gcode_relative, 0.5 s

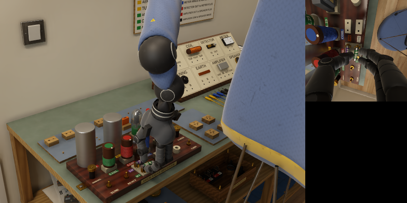R 433 96 66, 23 1 -97, -97 -1 -23, 12, tips 0 -18 177, 15 17 178, -15 17 179. Base. Camera -166 665 670, 65 -62 -44, -68 -73 4

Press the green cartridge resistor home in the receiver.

G91 G1 X-6.2 Y-0.7 Z6.4 A0.0 B0.0 C0.0 S9.1
M100 (thumb) 0.0 3.0 0.0
M100 (index) 0.0 -2.3 0.0
M100 (middle) 0.0 -3.4 0.0
